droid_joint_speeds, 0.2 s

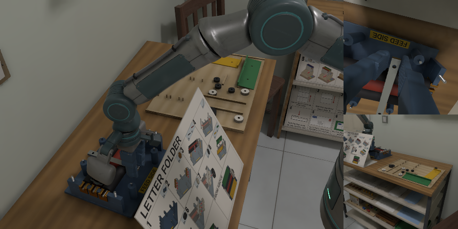R joints -16 58 71 -1 51 19, 688 185 78, 0 -1 -100, 5 100 -1, 22. Torso joints 245. Base. Camera 345 720 816, 29 -70 -65, -93 -36 -3

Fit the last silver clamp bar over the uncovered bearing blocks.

[0.00, 0.00, 0.00, 0.00, 0.00, 0.00, 1.00, 0.000, 0.000, 0.000, 0.00]
